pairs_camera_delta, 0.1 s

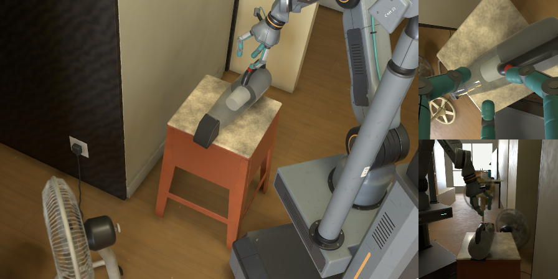R 130 -267 1699, -43 58 69, 89 40 22, 48, tips 0 -32 147, 27 16 147, -28 16 147. Camera 1768, 9 -68 -72

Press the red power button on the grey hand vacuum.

position x=+11 y=-9 z=+8 rotation rx=+0.0 ry=+1.4 rz=+0.1 grip=+1 index index_x=+0 index_y=+0 index_z=+0 middle middle_x=+0 middle_y=+0 middle_z=+0
